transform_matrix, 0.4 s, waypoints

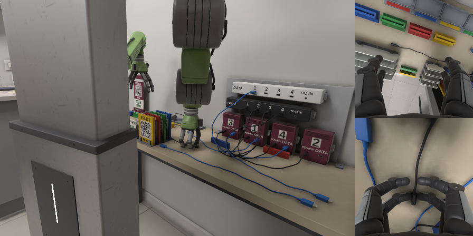R 406 -49 -3, 0 -1 -100, 100 2 0, 13, tips 18 -15 130, 18 14 130, -18 14 131, -18 -14 131. L 559 342 208, 2 1 -100, 1 -100 -1, 126, tips 18 74 147, 18 -74 147, -18 -74 147, -18 74 147. Base. Camera -404 -408 367, 85 45 -26, 47 -88 2
right matrix: -0.019 1.000 -0.002 0.406 1.000 0.019 -0.015 -0.049 -0.015 -0.003 -1.000 -0.003; gripper: 0.013; thumb: 0.018 -0.015 0.130; index: 0.018 0.014 0.130; middle: -0.018 0.014 0.131; ring: -0.018 -0.014 0.131
left matrix: 1.000 0.013 0.022 0.559 0.013 -1.000 0.010 0.342 0.022 -0.009 -1.000 0.208; gripper: 0.126; thumb: 0.018 0.074 0.147; index: 0.018 -0.074 0.147; middle: -0.018 -0.074 0.147; ring: -0.018 0.074 0.147
base: 0.000 0.000 0.000

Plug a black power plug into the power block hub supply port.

right matrix: -0.019 1.000 -0.004 0.406 1.000 0.019 -0.016 -0.049 -0.015 -0.004 -1.000 -0.004; gripper: 0.002; thumb: 0.018 -0.009 0.130; index: 0.018 0.007 0.130
left matrix: 1.000 0.013 0.023 0.559 0.013 -1.000 0.009 0.342 0.023 -0.009 -1.000 0.208
